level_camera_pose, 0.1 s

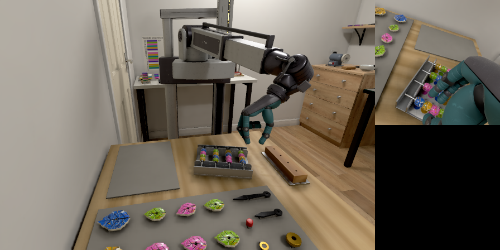R 192 275 514, -3 95 -30, -99 0 12, 25, tips 15 28 122, 24 68 123, 6 67 123, -8 31 78, -19 32 70. Camera 372, -1 40 92, 100 2 0
R548569378497595470401500512025t500500500i500500500m500500500r500500500l500500500

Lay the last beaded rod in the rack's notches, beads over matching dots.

R550563380497595470401500512040t500491500i500509500m500509500r500500499l500501499
